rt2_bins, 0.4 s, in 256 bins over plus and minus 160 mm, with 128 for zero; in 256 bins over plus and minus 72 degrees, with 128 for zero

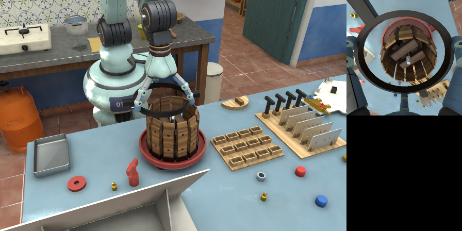R 440 48 223, 1 1 -100, -39 92 0, 142, tips 0 -93 139, 81 47 139, -82 48 138. Base. Camera 1129 -180 687, -75 29 -59, 36 93 1

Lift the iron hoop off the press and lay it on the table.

0 102 41 122 128 128 99 0 128 128 128 128 128 128 128 128 128 128 128 128
